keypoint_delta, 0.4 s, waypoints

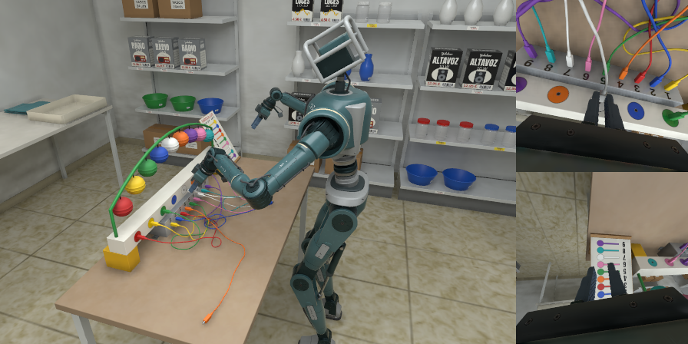R -26 686 1874, -56 82 -4, 7 0 -100, 22. L -282 770 1337, -55 81 18, -30 1 -96, 11. Base. Camera 890, 0 46 89, 100 1 0

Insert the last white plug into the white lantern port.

R500500500 L483503506503499511497499490 B500500500
